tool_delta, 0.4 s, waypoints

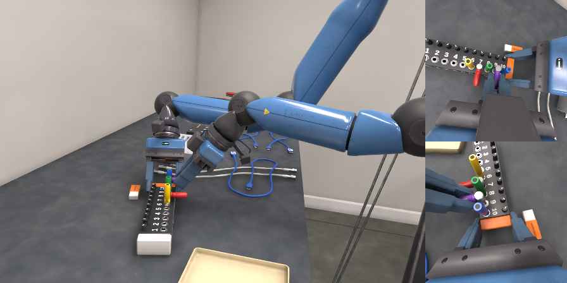R -101 349 715, 4 82 -57, -100 0 -7, 60. L -55 307 676, -60 80 5, -7 -11 99, 12. Camera 375, 2 30 96, 100 -6 0

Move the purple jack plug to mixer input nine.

R497499511500499500488 L497499507500499500488
